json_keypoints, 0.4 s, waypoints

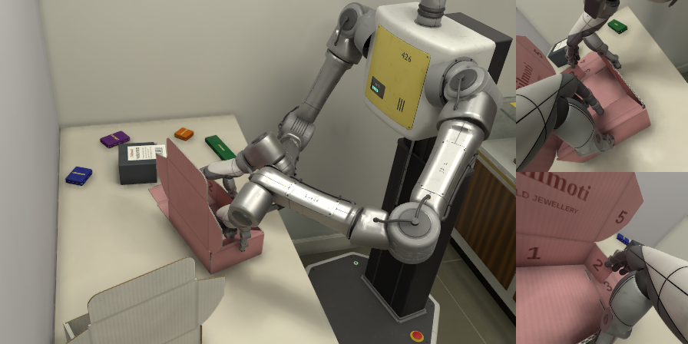R 601 -89 56, 17 -2 -99, 78 -61 15, 104, tips 7 -23 126, 25 125 127, 6 126 127, -11 126 123. L 604 99 70, -12 1 -99, -12 99 3, 21, tips 15 -27 134, 16 -82 135, 7 -47 78, -11 -44 70. Base. Camera 1066 1034 1037, -39 -72 -58, -90 43 7
{"right": {"points": [580.4, -86.4, 173.7, 552.8, -51.0, 46.4, 649.0, -126.6, 64.6], "thumb": [7.3, -22.5, 126.4], "index": [25.1, 124.5, 127.5], "middle": [6.0, 126.5, 126.8], "ring": [-11.1, 126.2, 123.0]}, "left": {"points": [618.5, 97.4, 188.7, 602.0, 119.8, 70.2, 606.8, 78.7, 69.0], "thumb": [14.7, -27.0, 134.4], "index": [16.5, -82.0, 135.3], "middle": [6.9, -47.2, 78.4], "ring": [-11.0, -44.1, 69.6]}, "base": [0.0, 0.0, 0.000]}

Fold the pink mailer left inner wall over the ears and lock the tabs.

{"right": {"points": [581.5, -87.3, 170.1, 552.5, -51.2, 43.3, 649.2, -126.4, 60.1], "thumb": [7.1, -23.0, 126.2], "index": [25.2, 125.6, 127.0], "middle": [7.0, 123.4, 128.4]}, "left": {"points": [610.9, 70.6, 175.5, 603.3, 106.1, 60.7, 606.3, 86.9, 56.2], "thumb": [17.6, -56.2, 125.0], "index": [19.5, -54.2, 128.4], "middle": [6.9, -47.2, 75.3], "ring": [-11.0, -44.1, 66.6]}}
